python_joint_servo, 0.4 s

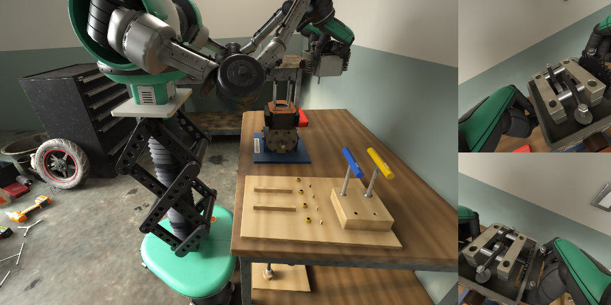R joints 62 14 -44 95 35 -90 58, 559 23 1121, 0 31 -95, 100 -2 -1, 48, tips 13 4 124, 14 89 127, 6 45 63, -10 43 56, -22 42 51. L joints 49 35 -27 104 45 -89 39, 558 169 1095, -1 -23 -97, -100 0 1, 0, tips 12 -44 122, 17 -51 125, 7 -45 63, -10 -43 56, -22 -42 51. Torso joints 334. Base. Camera 313 -736 1242, -11 85 -51, 99 9 -6
right.servo_j([1.083, 0.245, -0.768, 1.654, 0.607, -1.578, 1.008])
right.gripper.move(0.048)
right.move_thumb(0.013, 0.004, 0.124)
right.move_index(0.014, 0.089, 0.127)
right.move_middle(0.006, 0.045, 0.063)
right.move_ring(-0.010, 0.043, 0.056)
right.move_little(-0.022, 0.042, 0.051)
left.servo_j([0.853, 0.615, -0.475, 1.812, 0.778, -1.551, 0.674])
left.gripper.move(0.000)
left.move_thumb(0.012, -0.044, 0.122)
left.move_index(0.017, -0.051, 0.125)
left.move_middle(0.007, -0.045, 0.063)
left.move_ring(-0.010, -0.043, 0.056)
left.move_little(-0.022, -0.042, 0.051)
torso.move(0.334)
base.move(0.000, 0.000, 0.000)

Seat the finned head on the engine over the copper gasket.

right.servo_j([1.010, 0.275, -0.784, 1.966, 0.590, -1.764, 1.163])
right.gripper.move(0.033)
right.move_thumb(0.021, 0.056, 0.113)
right.move_index(0.018, 0.049, 0.123)
right.move_little(-0.021, 0.041, 0.052)
left.servo_j([0.690, 0.767, -0.363, 2.150, 0.872, -1.640, 0.807])
left.move_thumb(0.022, -0.082, 0.097)
left.move_index(0.027, -0.008, 0.094)
left.move_little(-0.021, -0.042, 0.051)
